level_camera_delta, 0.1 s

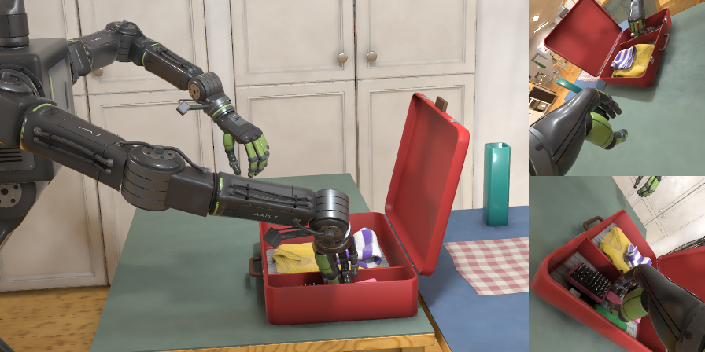R 99 628 1417, 19 98 8, -8 -7 99, 16, tips 15 30 125, 22 62 125, 4 61 125, -13 60 121, -28 58 109. L -72 527 1890, 8 100 0, -77 6 63, 30, tips 15 -24 124, 21 -69 125, 4 -70 125, -12 -70 122, -28 -72 109. Base. Camera 672, -1 28 96, 100 5 0

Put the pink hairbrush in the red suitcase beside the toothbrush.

R499506500500500500485t501526491i499484494m500494498r501496499 L500500500500500500501t500500500i500499500m500500500r500500500l501500500 B500500500
